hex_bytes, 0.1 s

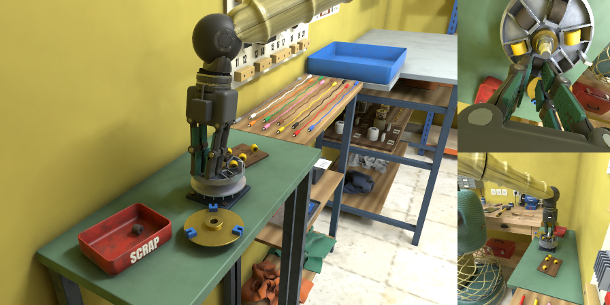R -45 354 637, -10 98 -18, 89 1 -45, 17. Camera 1294, 0 46 89, 100 1 0

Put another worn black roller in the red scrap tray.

800800800800800800FFE
